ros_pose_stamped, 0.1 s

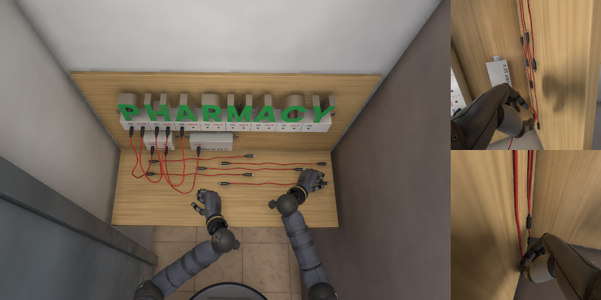R 596 -329 11, 5 -82 -57, 100 2 6, 0, tips 13 36 124, 16 58 126, 6 44 71, -10 40 63, -21 39 56. L 507 123 68, 34 75 -57, -91 41 0, 11, tips 15 -28 124, 15 -65 125, 6 -44 74, -10 -40 66, -21 -40 59. Base. Camera 190 21 1287, 39 1 -92, 2 -100 0
right_pose: {position: {x: 0.5955, y: -0.3294, z: 0.0110}, orientation: {x: 0.631, y: 0.622, z: -0.303, w: 0.350}}
right_gripper: {position: 0.0000}
right_thumb: {thumb_x: 0.0135, thumb_y: 0.0362, thumb_z: 0.1243}
right_index: {index_x: 0.0159, index_y: 0.0579, index_z: 0.1263}
right_middle: {middle_x: 0.0064, middle_y: 0.0439, middle_z: 0.0707}
right_ring: {ring_x: -0.0098, ring_y: 0.0401, ring_z: 0.0631}
right_little: {little_x: -0.0210, little_y: 0.0393, little_z: 0.0564}
left_pose: {position: {x: 0.5074, y: 0.1233, z: 0.0677}, orientation: {x: -0.480, y: 0.745, z: 0.254, w: 0.389}}
left_gripper: {position: 0.0113}
left_thumb: {thumb_x: 0.0149, thumb_y: -0.0283, thumb_z: 0.1245}
left_index: {index_x: 0.0151, index_y: -0.0650, index_z: 0.1250}
left_middle: {middle_x: 0.0063, middle_y: -0.0441, middle_z: 0.0742}
left_ring: {ring_x: -0.0102, ring_y: -0.0400, ring_z: 0.0663}
left_little: {little_x: -0.0211, little_y: -0.0396, little_z: 0.0591}
base: {forward: 0.0000, left: 0.0000, turn_left: 0.000}

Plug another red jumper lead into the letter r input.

right_pose: {position: {x: 0.5975, y: -0.3301, z: 0.0184}, orientation: {x: 0.634, y: 0.628, z: -0.298, w: 0.339}}
right_thumb: {thumb_x: 0.0165, thumb_y: 0.0551, thumb_z: 0.1173}
right_index: {index_x: 0.0198, index_y: 0.0369, index_z: 0.1173}
right_middle: {middle_x: 0.0064, middle_y: 0.0439, middle_z: 0.0684}
right_ring: {ring_x: -0.0098, ring_y: 0.0402, ring_z: 0.0607}
right_little: {little_x: -0.0205, little_y: 0.0399, little_z: 0.0543}
left_pose: {position: {x: 0.5157, y: 0.1117, z: 0.0636}, orientation: {x: -0.488, y: 0.739, z: 0.257, w: 0.387}}
left_gripper: {position: 0.0165}
left_thumb: {thumb_x: 0.0149, thumb_y: -0.0243, thumb_z: 0.1244}
left_index: {index_x: 0.0151, index_y: -0.0689, index_z: 0.1250}
left_middle: {middle_x: 0.0058, middle_y: -0.0435, middle_z: 0.0747}
left_ring: {ring_x: -0.0103, ring_y: -0.0399, ring_z: 0.0662}
left_little: {little_x: -0.0214, little_y: -0.0397, little_z: 0.0584}
